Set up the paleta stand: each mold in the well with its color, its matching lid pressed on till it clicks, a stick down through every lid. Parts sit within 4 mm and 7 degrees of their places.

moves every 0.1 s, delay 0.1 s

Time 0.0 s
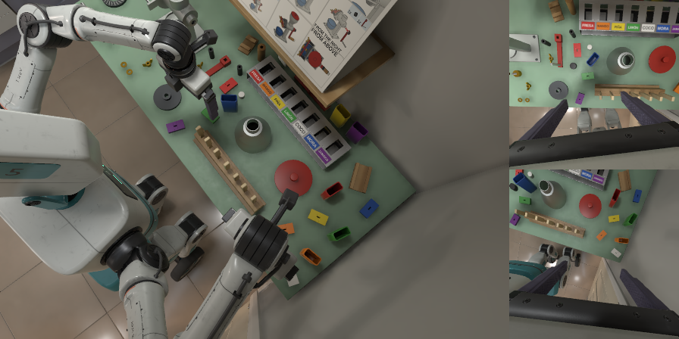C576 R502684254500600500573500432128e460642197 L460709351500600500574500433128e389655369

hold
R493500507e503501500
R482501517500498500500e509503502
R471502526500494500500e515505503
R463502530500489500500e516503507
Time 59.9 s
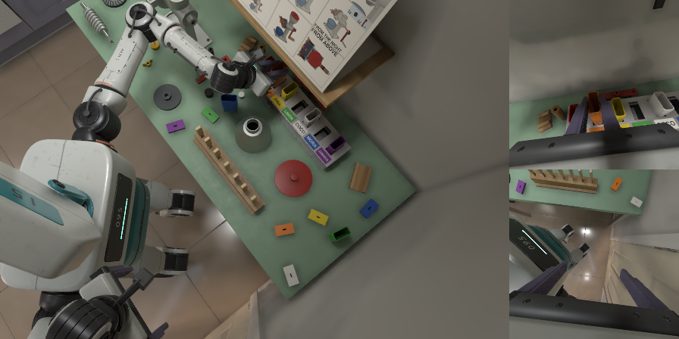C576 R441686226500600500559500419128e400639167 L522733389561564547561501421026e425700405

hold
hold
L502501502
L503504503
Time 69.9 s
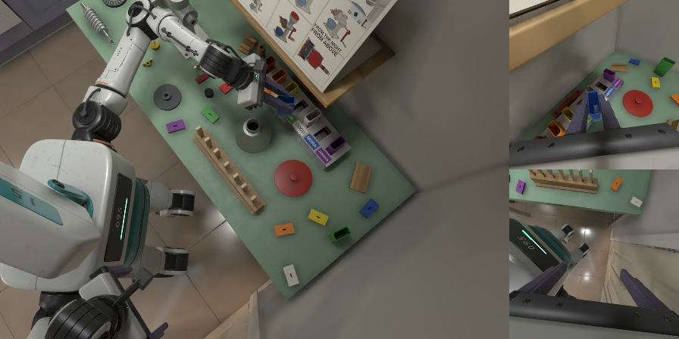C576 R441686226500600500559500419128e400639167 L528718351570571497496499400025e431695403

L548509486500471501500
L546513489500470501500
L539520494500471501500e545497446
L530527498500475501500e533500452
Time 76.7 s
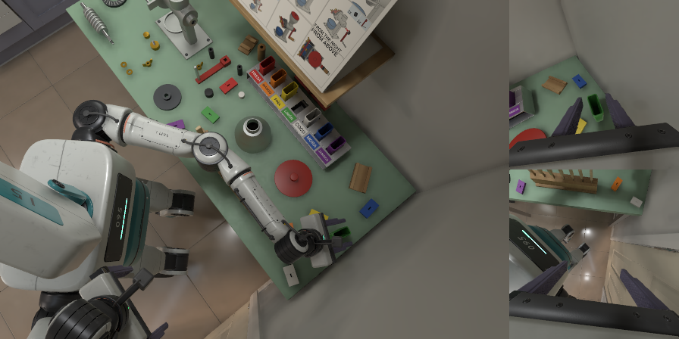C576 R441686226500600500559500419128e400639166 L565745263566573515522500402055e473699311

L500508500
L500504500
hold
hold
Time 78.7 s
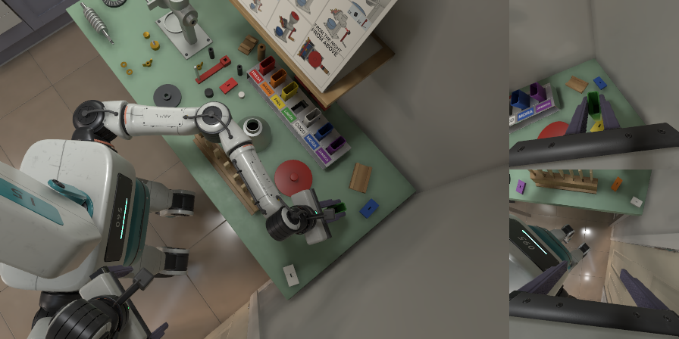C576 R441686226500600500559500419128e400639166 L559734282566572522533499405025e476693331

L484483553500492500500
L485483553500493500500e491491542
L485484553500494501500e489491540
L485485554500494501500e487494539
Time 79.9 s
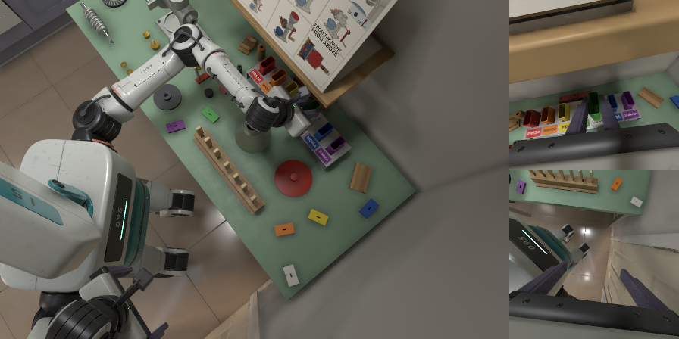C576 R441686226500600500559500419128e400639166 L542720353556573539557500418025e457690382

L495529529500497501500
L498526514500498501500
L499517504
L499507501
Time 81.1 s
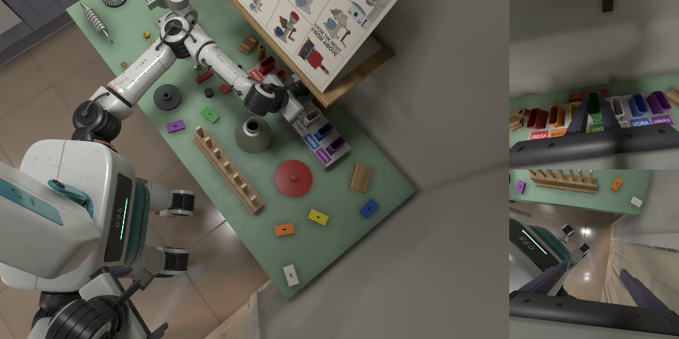C576 R441686226500600500559500419128e400639167 L540733366554573541561500421025e450696390

L501505499
L500507500501500499500
L500506500
L500504500500500500500
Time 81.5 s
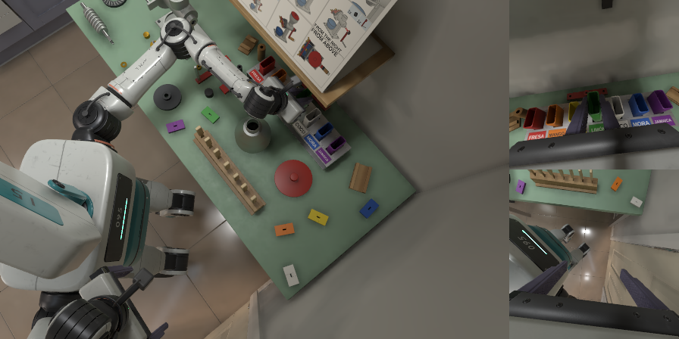C576 R441686226500600500559500419128e400639167 L540735366555572542561500420025e450697390

hold
hold
hold
L500505500
L500510500
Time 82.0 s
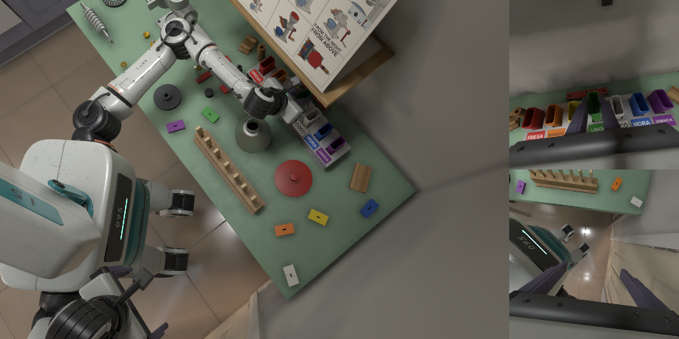C576 R441686226500600500559500419128e400639167 L540735366555573542561500420025e450697390

L500514500
L500515500
L500515500
L500513500
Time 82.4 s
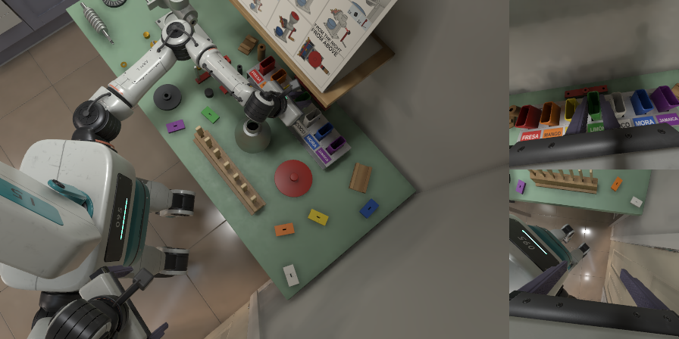C576 R441686226500600500559500419128e400639167 L540741366555572542561500421025e450699390

L500510500
L499507500
L500505500
L500504500
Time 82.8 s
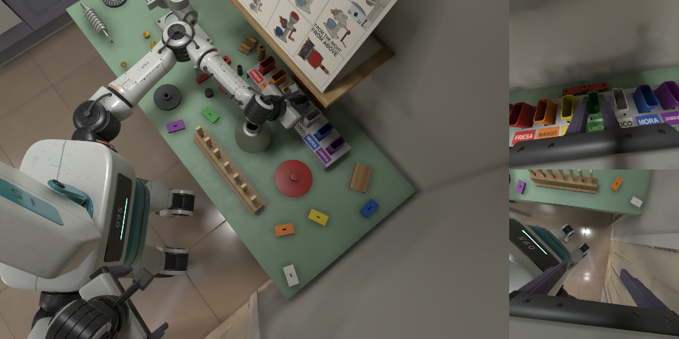C576 R441686226500600500559500419128e400639166 L540746366555572542561500421025e450701391

hold
hold
L500501500500500500514
hold
hold
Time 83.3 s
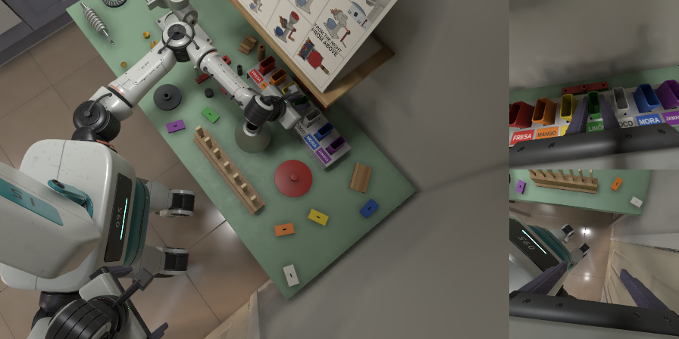C576 R441686226500600500559500419128e400639166 L540747366555572542561500421031e450701391

hold
hold
hold
Re501500500 L500492500e500493500
L500479499
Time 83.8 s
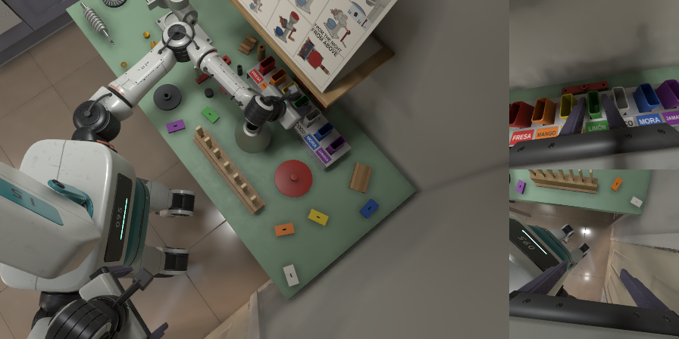C576 R441686226500600500559500419128e400639167 L540747366555572542561500421039e450701391

L501472496500501500500
L501474491500503500500
L502481478499508501500
L504487460499515502500
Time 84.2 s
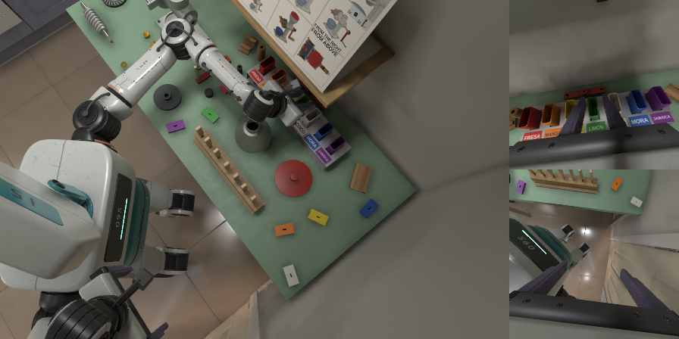C576 R441686226500600500559500419128e400639166 L540735361557573538556500417039e451697389

L506494447499520502512
L507500442499522502500e511497489
L507506442499522502500e512497487
L508509443499522502500
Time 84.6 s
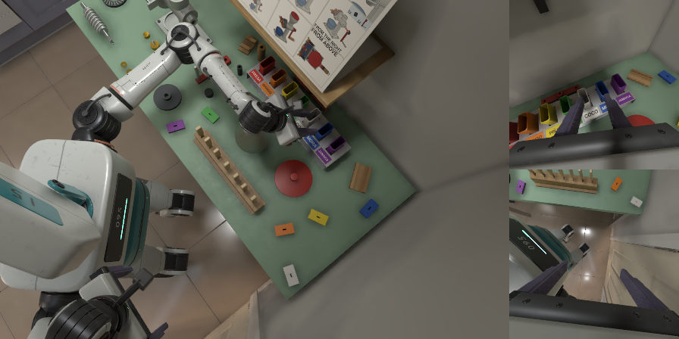C576 R441686226500600500559500419128e400639166 L543734340563575521531500405051e455696386

L508512444499521503500
L508513444500520503500
L507514444500519503500
L507514445500518503500e517503475
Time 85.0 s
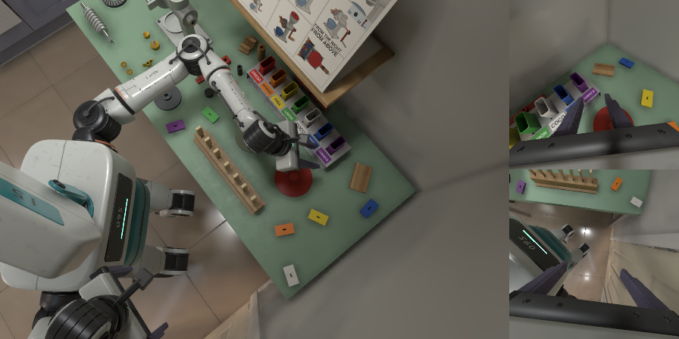C576 R441686226500600500559500419128e400639167 L546739315563578501500501400051e461697378

L507514446500517502500e516502474
L507514446500517502500e516504471
L507514447500517502500e516506468
L508513449500516502500e514507468
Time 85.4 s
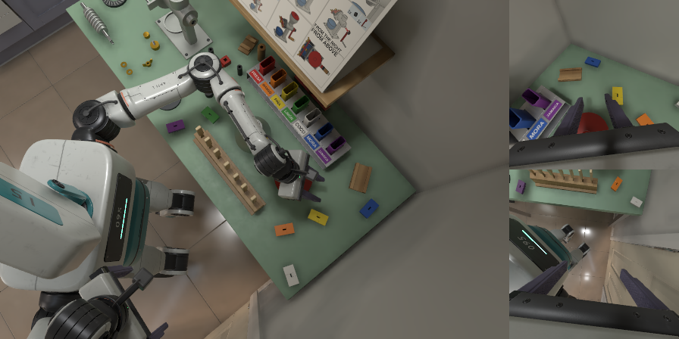C576 R441686226500600500559500419128e400639166 L549746288557581483471501404051e470699362

L507513459500513502500e511506473
L504512472500509501500
L502507485500506500500
L501503494
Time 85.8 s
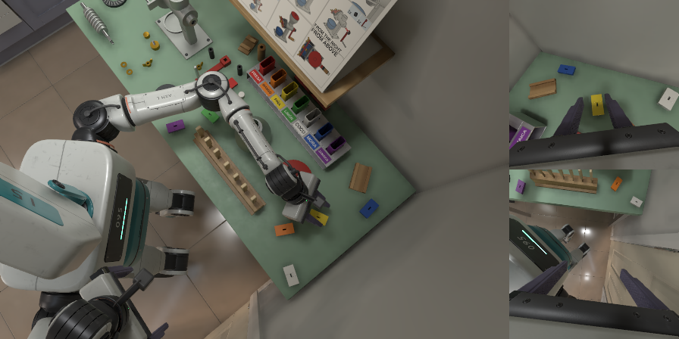C576 R441686226500600500559500419128e400639166 L551751275552582476458500409051e473701353

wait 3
L500500501
hold
L500500501
L500500501
hold
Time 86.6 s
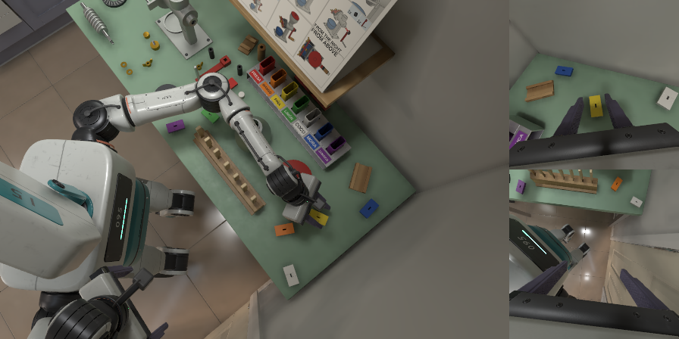C576 R441686226500600500559500419128e400639166 L551751275552582475457500410051e473702353

hold
L500513500
L500525500
L500527500
L501520500
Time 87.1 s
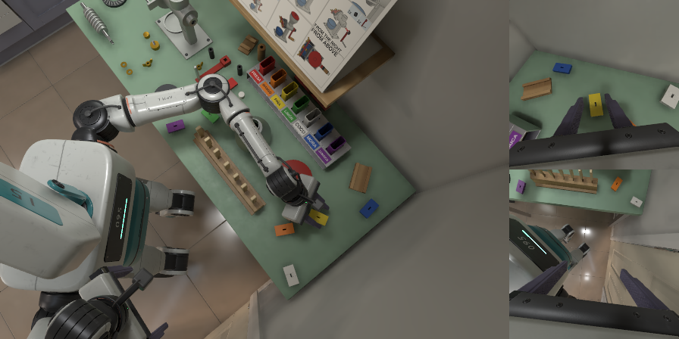C576 R441686226500600500559500419128e400639166 L551757275552582475456500410051e473705353

L500511500
L500505500500499500471
L500501500
L500500500500500500500
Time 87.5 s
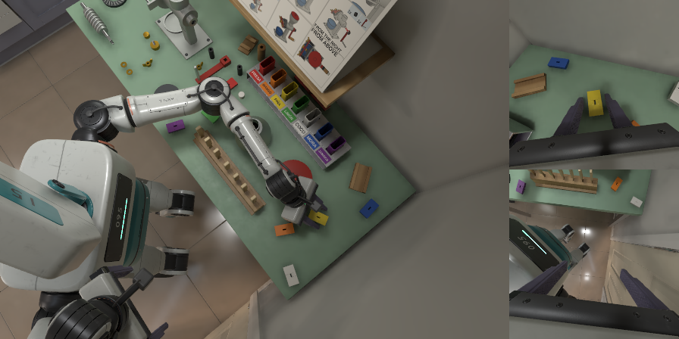C576 R441686226500600500559500419128e400639166 L551762275552582476457500410051e473708353

hold
L500500500
hold
L500498500
L499491503
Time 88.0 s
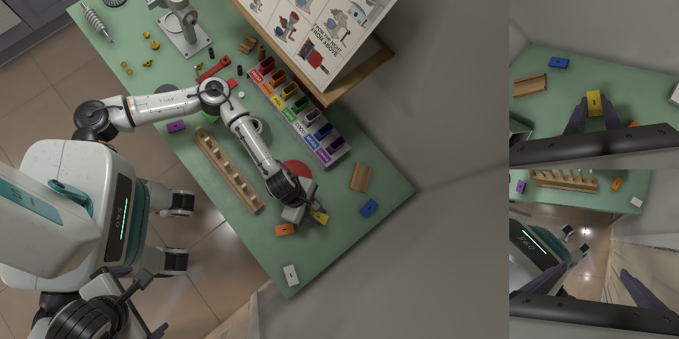C576 R441686226500600500559500419128e400639166 L551763275552582476457500410031e473708353

L497482508500498500500
L493476521500496501500e496485516
L489474534500493501500
L487473541500491501500
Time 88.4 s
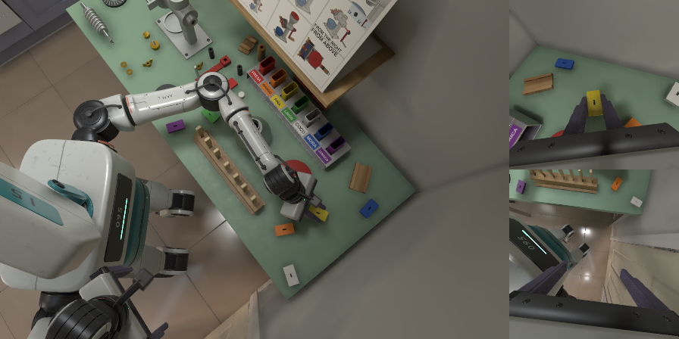C576 R441686226500600500559500419128e400639166 L549754282553582478461500408031e471703360

L487475543501490501500
L488477545501489501500
L488478547500487501500e484488527
L489481549500484500500e483489526
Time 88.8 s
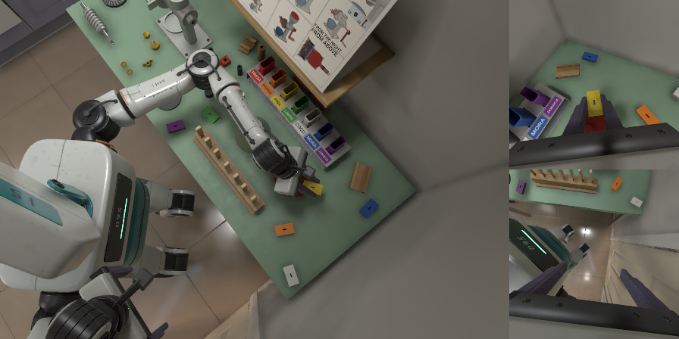C576 R441686226500600500559500419128e400639166 L545745298555582485474500403031e466699370

L490484551500482500500e484491522
L491486552500480499500e484492520
L492488553500479499500
L492489553501479500500
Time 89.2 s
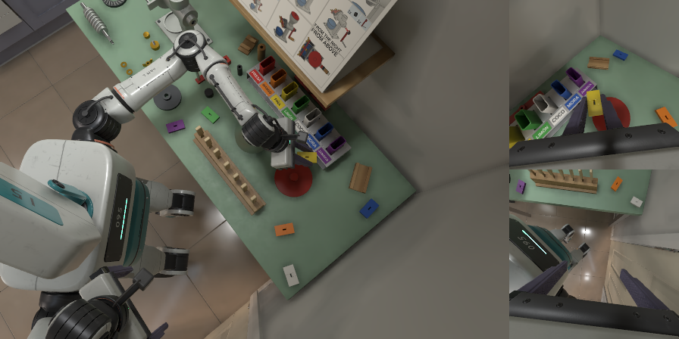C576 R441686226500600500559500419128e400639166 L540736323558582502504500400031e457695383

L491492553501480500500
L491493553500481500500
L491493553500482500500
L490494553500483500500e483496514
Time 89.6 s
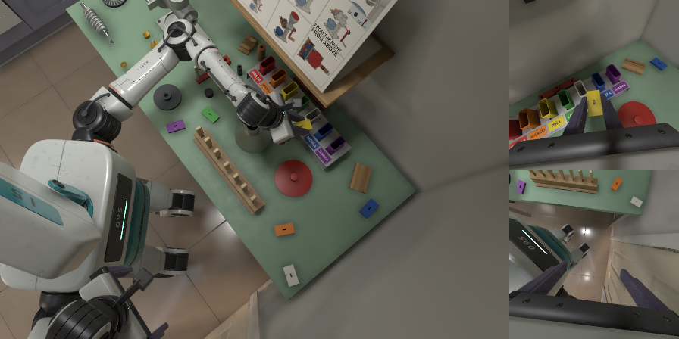C576 R441686226500600500559500419128e400639166 L537733344555582517530500405031e452695388

L490496552501484500500
L490497550500485501500
L491499545500487501500
L493502533500491500500
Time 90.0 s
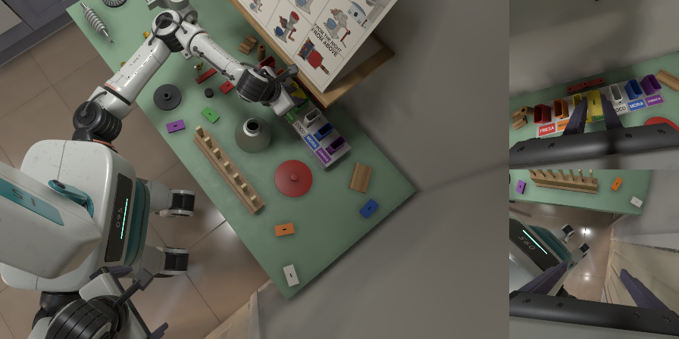C576 R441686226500600500559500419128e400639167 L532731367549582530552500415031e445694394

L495503521501494500500
L498502510
L499501503
L500500501500500500500
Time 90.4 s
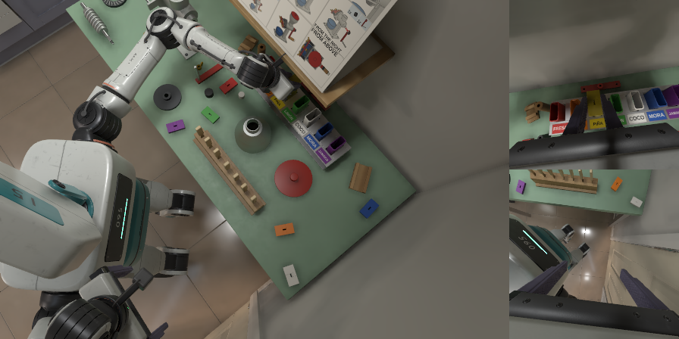C576 R441686226500600500559500419128e400639167 L530732377546582535561500420031e441695397

L500500500
hold
hold
L500500499
L500500498
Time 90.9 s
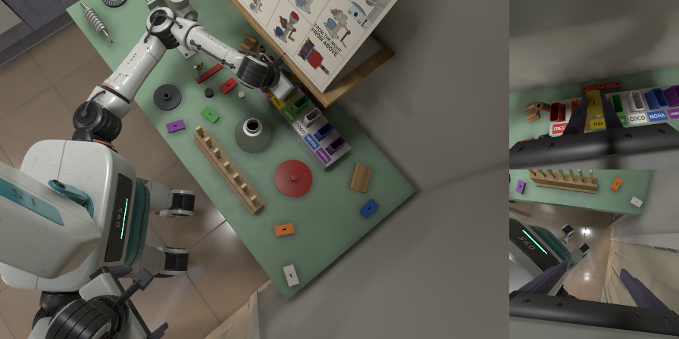C576 R441686226500600500559500419128e400639167 L530732377546582535561500420031e441695397

hold
hold
hold
L500504500
L500509499
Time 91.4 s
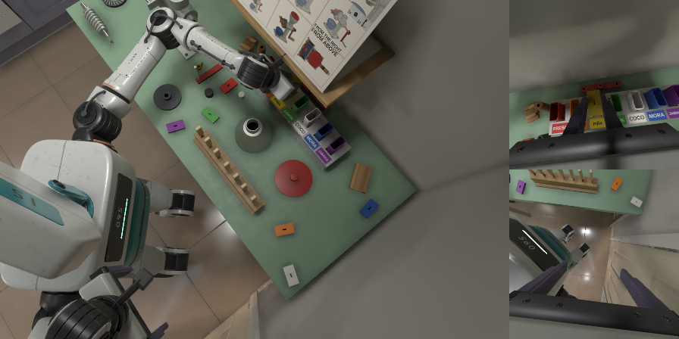C576 R441686226500600500559500419128e400639167 L530732377546582535561500420031e441695397

L500513499
L500514500
L500511500
L500508500
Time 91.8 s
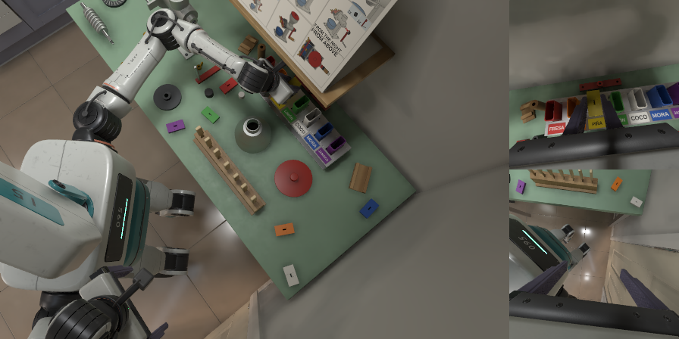C576 R441686226500600500559500419128e400639167 L530738377545582535561500420031e441697397

L500506500
L500505500
hold
hold
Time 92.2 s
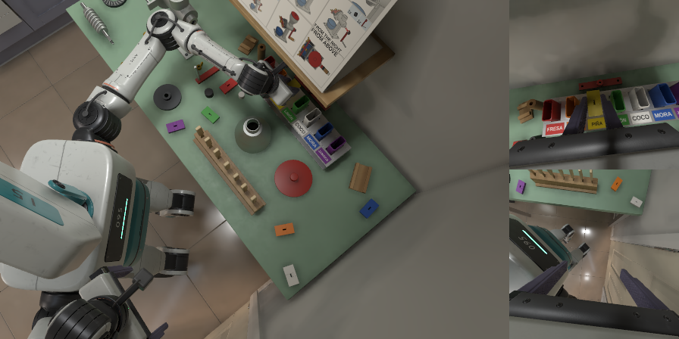C576 R441686226500600500559500419128e400639167 L530740377546582535561500420031e441698398

hold
L500505500499500501500
L500508500
L499510500499500502500
L499513500
L500514499498500503500e500499500
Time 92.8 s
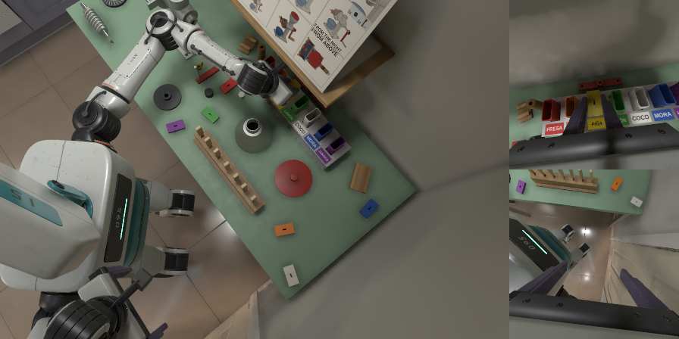C576 R441686226500600500559500419128e400639167 L530740377546582535561499421031e440698398

L500515499
hold
hold
hold
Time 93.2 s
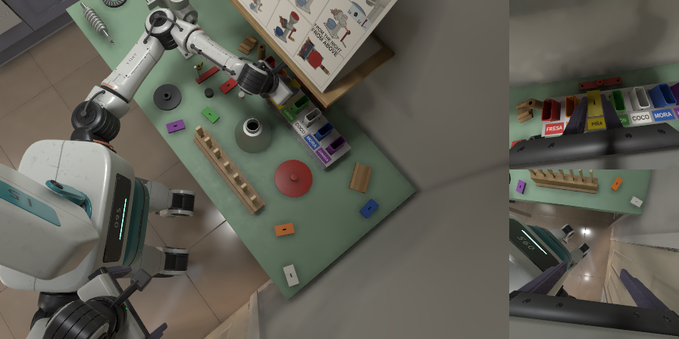C576 R440686226500600500559500419128e400639166 L530740377546582535561499421031e440697398

L500508499500500502500
L500503499501500501515
L500501499500500500500
hold
hold
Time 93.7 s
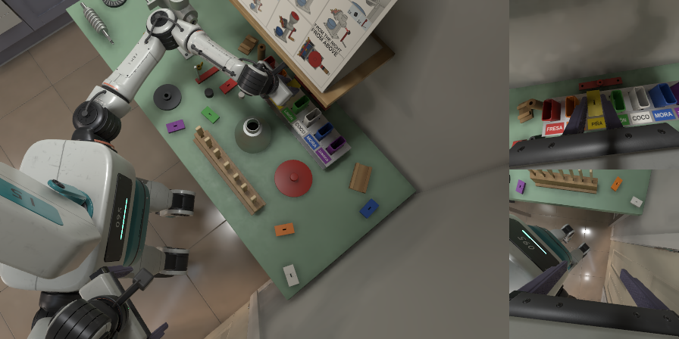C576 R441686226500600500559500419128e400639166 L530740376546582535561500421039e440697398

L500498500
L500490500
L500481497
L499481482500502500500
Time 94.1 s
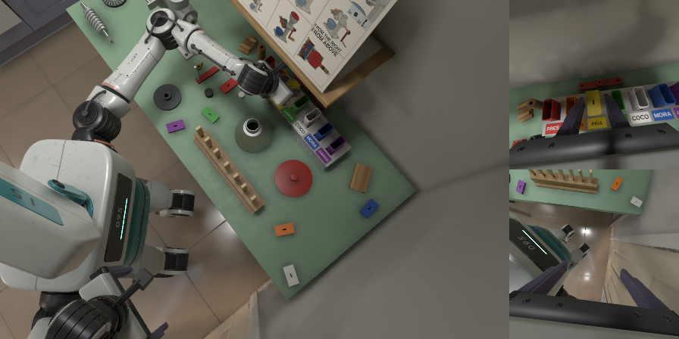C576 R441686226500600500559500419128e400639166 L530738376546582535561500421046e441697398

L499486466500505500500
L499493453501506500500
L498498446500506500506e522492482
L497503443500507500500
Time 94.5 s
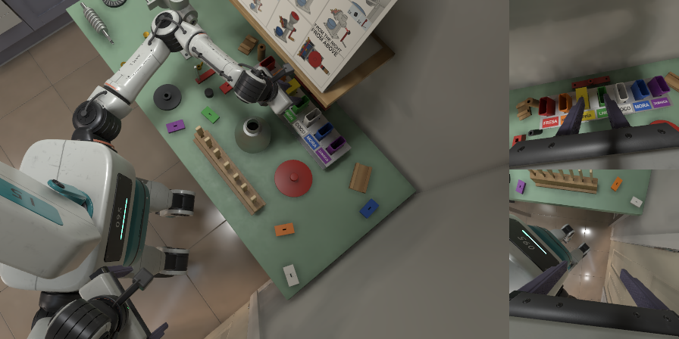C576 R441686226500600500559500419128e400639166 L530732363548582532556500417046e446695393

L498505444500508500500
L498508444500508501500
L498509444500508500500
L498510444499508500500e522501473
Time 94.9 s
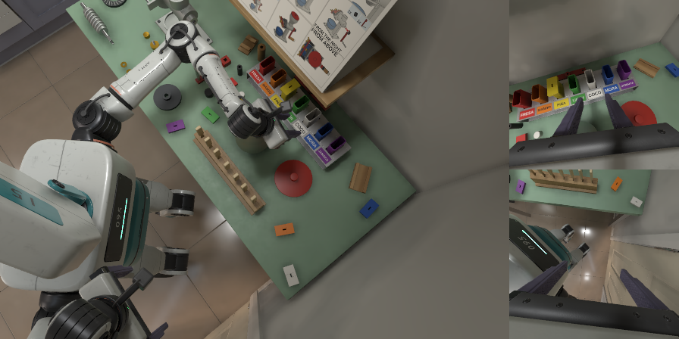C576 R441686226500600500559500419128e400639166 L528734338551582527547501412052e457693383

L498511444499508500500e521500471
L498512444500507500500e521499467
L498512444500507500500
L498512445500507500500
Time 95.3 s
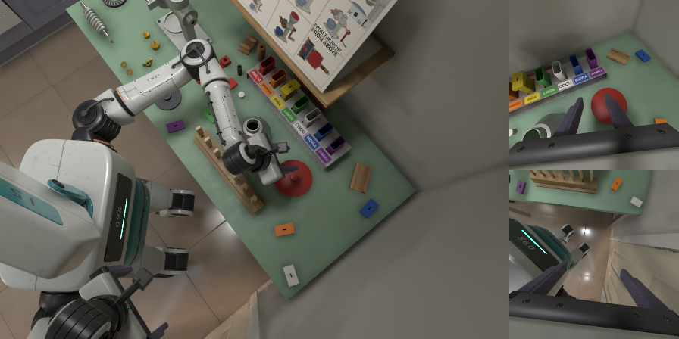C576 R441686226500600500559500419128e400639166 L527739314554582521536500407052e466693370

L497512445499507500500
L498512445499507500500
L498512445499507500500e511502460
L498514447500507500500
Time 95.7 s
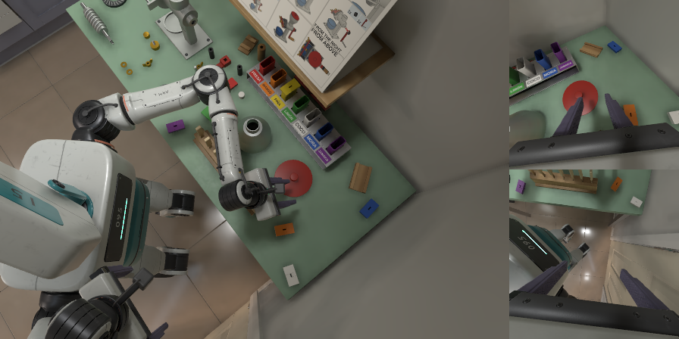C576 R441686226500600500559500419128e400639166 L526745286555582515525500403052e475696347

L498513452500506500500
L498512464499504500500
L499510477499503500500
L499507489
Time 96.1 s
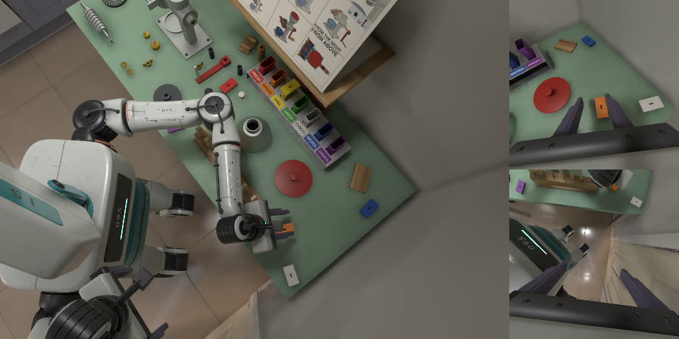C576 R441686226500600500559500419128e400639166 L525750268556582511519500402052e476698334

L500502497
hold
hold
hold
hold
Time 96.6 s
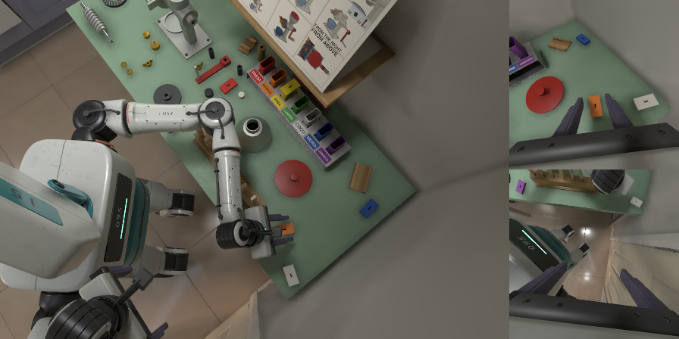C576 R441686226500600500559500419128e400639166 L525751266556582510517500402052e476699334

L500500501
hold
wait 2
L500513500
L501525501
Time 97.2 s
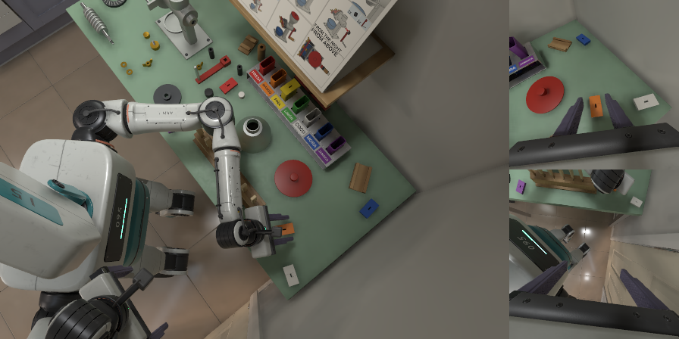C576 R441686226500600500559500419128e400639166 L525751267556582510517500402052e476699334

L501526501500499500500
L500520500e500507498
L499512499
L500504499
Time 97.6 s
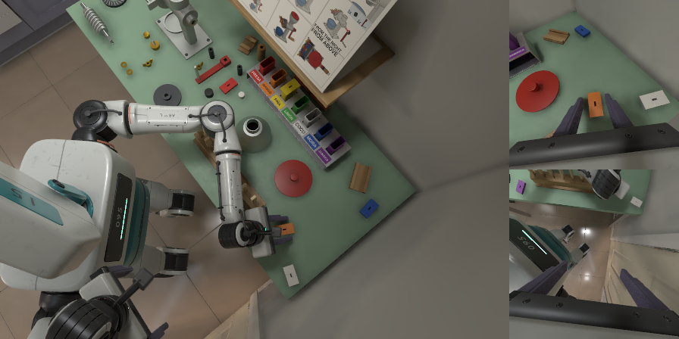C576 R441686226500600500559500419128e400639166 L525761267556582511518500402052e476704334

L500501500
hold
L500500500500500500470
L500500500
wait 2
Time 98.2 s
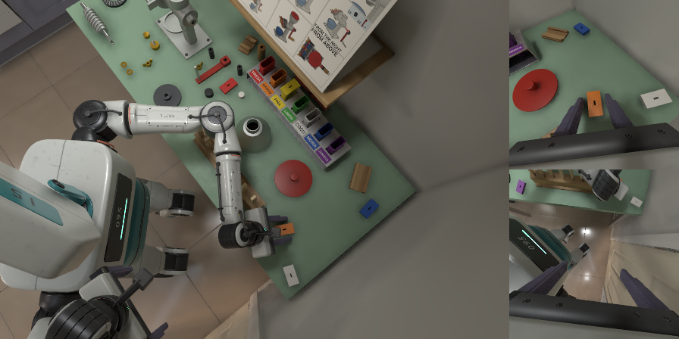C576 R441686226500600500559500419128e400639166 L525762267556582510518500402052e476704334

hold
hold
L500498501
L500489505
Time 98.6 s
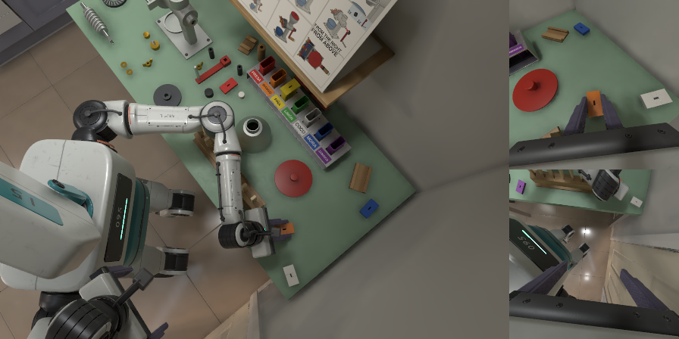C576 R441686226500600500559500419128e400639166 L525762267556582510518500402031e476704334

L500479511500499500500
L499476526500497500500
L498477542500496501500
L498479550500495501500e493488540
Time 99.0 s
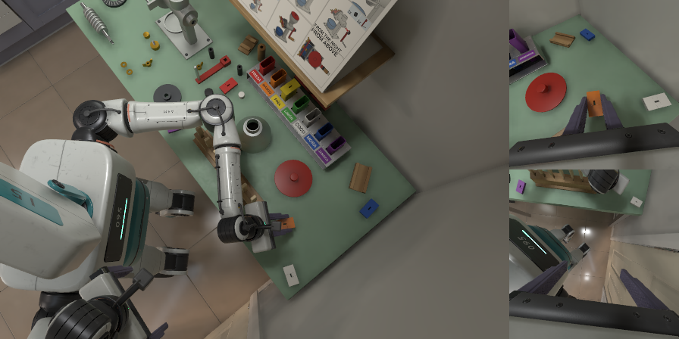C576 R441686226500600500559500419128e400639166 L525754275556582512521500402031e475700344

L498482552500495501500e490489541
L498483552501494501500e487490542
L498484552501494501500
L498485552500494501500
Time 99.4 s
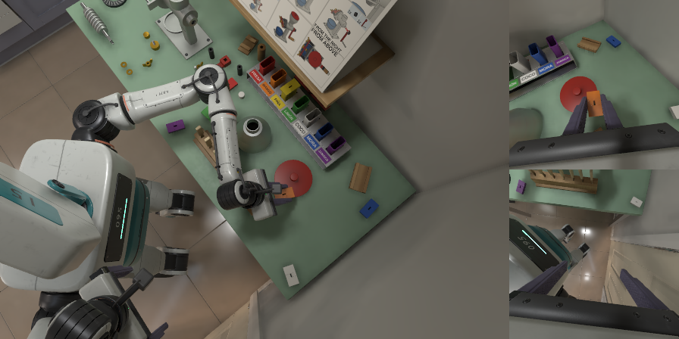C576 R441686226500600500559500419128e400639166 L524746298554583516528500404031e470696362

L498486553500494501500
L498486553501494500500
L498486553501494500500e476493534
L498486553500494500500
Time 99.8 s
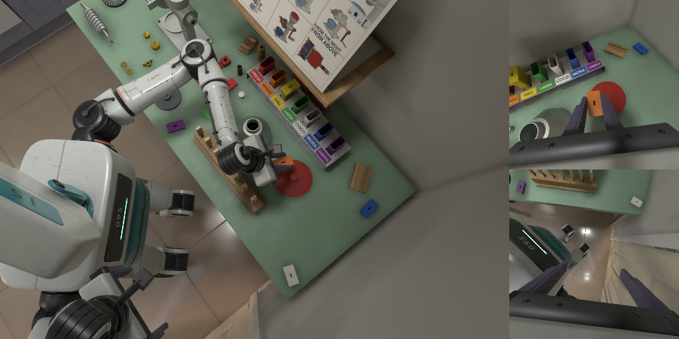C576 R441686226500600500559500419128e400639166 L523740321552583520536500407031e460694379

L498486553500494500500
L498487553501494500500
L498489553501494500500
L498490554501494500500
